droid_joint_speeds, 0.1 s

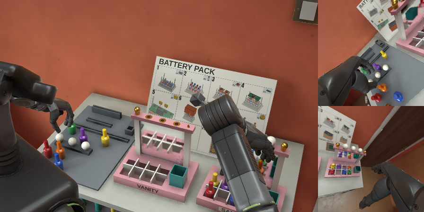R joints 106 63 -73 117 -107 98 -116, 458 -291 344, 0 0 -100, 97 -26 0, 96, tips 15 -12 123, 21 106 124, 4 106 125, -13 107 122, -28 104 102. L joints 94 94 -98 137 53 -63 59, 363 360 154, 0 0 -100, -99 -13 0, 27, tips 15 -26 125, 24 -68 126, 6 -68 125, -10 -40 66, -22 -39 60. Torso joints 264. Camera -201 -626 1039, 59 55 -59, 68 -73 -1

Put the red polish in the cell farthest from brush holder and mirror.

[0.03, -0.01, 0.02, -0.01, 0.02, 0.03, -0.01, 0.00, 0.000, 0.000, 0.000, 0.000, 0.000, 0.000, 0.000, 0.000, 0.000, 0.000, 0.000, 0.000, 0.000, 0.000, 0.000, 0.13, 0.76, -0.40, -0.12, 0.28, 0.68, -1.10, 0.72, 0.000, 0.000, 0.000, 0.000, 0.000, 0.000, 0.000, 0.000, 0.000, 0.000, 0.000, 0.000, 0.000, 0.000, 0.000, -0.012]
